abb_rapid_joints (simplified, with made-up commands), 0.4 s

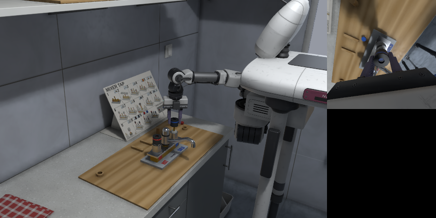R joints 74 102 -76 122 -72 95 102, 621 -69 162, 0 0 -100, -77 -64 0, 39. Torso joints 596. Base. Camera -73 1123 801, 50 -78 -39, -84 -55 3
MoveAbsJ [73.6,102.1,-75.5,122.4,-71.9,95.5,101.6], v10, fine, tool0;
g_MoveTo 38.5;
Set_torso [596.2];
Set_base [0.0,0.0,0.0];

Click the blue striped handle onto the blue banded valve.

MoveAbsJ [73.7,101.6,-76.7,123.0,-73.0,94.7,101.8], v30, fine, tool0;
g_MoveTo 28.5;
